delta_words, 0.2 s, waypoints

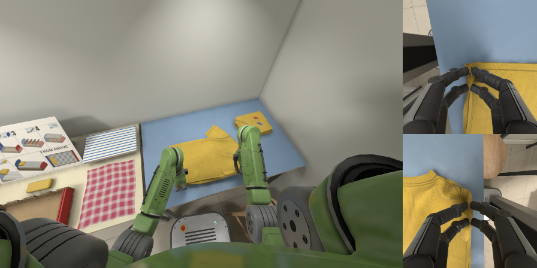R 208 742 272, 6 97 -22, 22 -23 -95, 0, tips 18 -9 145, 18 7 144, -18 8 145, -18 -8 145. L -106 780 205, 4 99 -16, -23 16 96, 1, tips 19 9 145, 18 -8 145, -18 -8 145, -18 8 145. Base. Head -8 56. Camera 1597, 0 83 56, 100 0 0

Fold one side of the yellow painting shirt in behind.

R left 6 up 10 away 26 tipaway 0t501523487i500469480m500468480r500532480 L left 5 up 5 away 16 tipaway 1 close 1t500477487i500533479m500532479r500468479 E499500
